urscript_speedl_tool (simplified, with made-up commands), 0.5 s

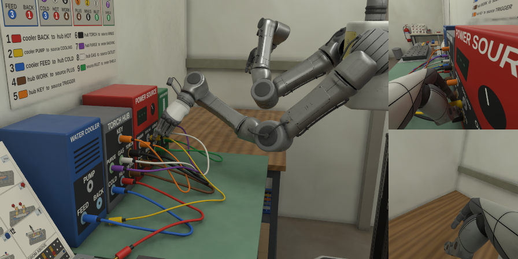R 264 214 1842, -41 91 -12, -21 3 98, 18, tips 15 27 134, 16 75 136, 7 47 80, -11 43 71. L -132 373 1263, -54 83 9, 14 -2 99, 3, tips 17 -38 134, 17 -66 135, 7 -48 67, -11 -46 60. Base. Camera 507, 0 27 96, 100 0 0

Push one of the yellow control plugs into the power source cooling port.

right: speedl(in_tool([0.000, 0.000, 0.000, 0.00, 0.00, 0.00]), a=5)
right: rq_move(212)
right: set_thumb([0.000, 0.000, 0.000])
right: set_index([0.000, 0.000, 0.000])
right: set_middle([0.000, 0.000, 0.000])
right: set_ring([0.000, 0.000, 0.000])
left: speedl(in_tool([0.005, 0.002, 0.002, 0.00, 0.00, 0.00]), a=5)
left: rq_move(255)
left: set_thumb([0.000, 0.000, 0.001])
left: set_index([0.000, 0.000, 0.000])
left: set_middle([0.000, 0.000, 0.000])
left: set_ring([0.000, 0.000, 0.000])
set_base([0.000, 0.000, 0.000])
